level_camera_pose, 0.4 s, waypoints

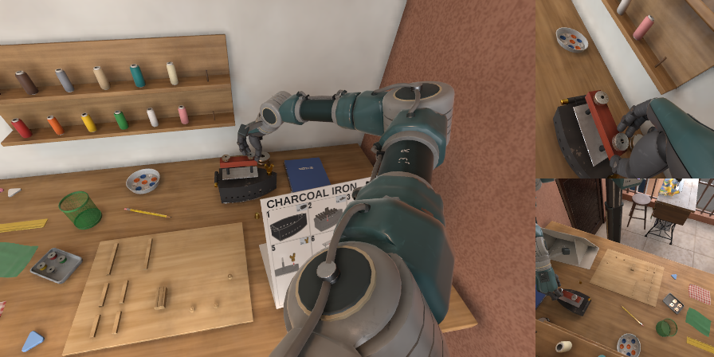R -54 527 640, 2 100 -1, -69 2 73, 34, tips 14 22 124, 24 71 125, 6 71 125, -10 40 66, -22 39 60. Base. Head -60 45. Camera 704, 0 71 71, 100 0 0
R487632410502600499431502573034t500500500i500500500m500500500r500500500l500500500 B500500500 E500500

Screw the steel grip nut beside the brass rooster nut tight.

R486632410501600499404501527034m500499500
